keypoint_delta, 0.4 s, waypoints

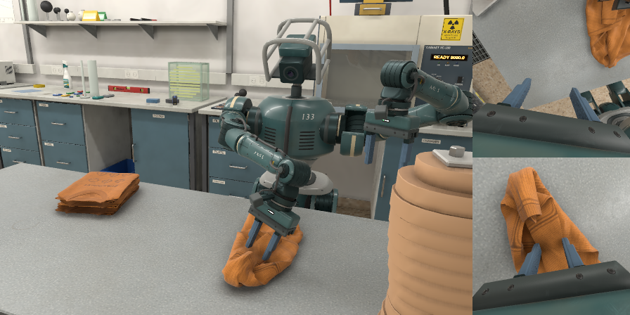R 64 466 762, -35 93 -5, -74 -25 62, 42. L 362 258 811, -1 100 -1, -60 0 80, 77. Base. Camera 1302, 1 29 96, 100 -2 0

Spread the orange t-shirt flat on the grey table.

R497500503490497508510503492 B500500500
